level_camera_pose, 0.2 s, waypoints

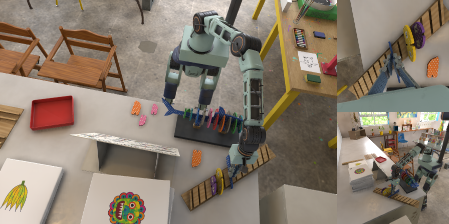R 379 1032 364, 1 98 -17, -100 0 -2, 5. Base. Camera 1100, 7 83 55, 100 -9 0
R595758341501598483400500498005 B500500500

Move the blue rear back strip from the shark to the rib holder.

R595759341501598483400500498000
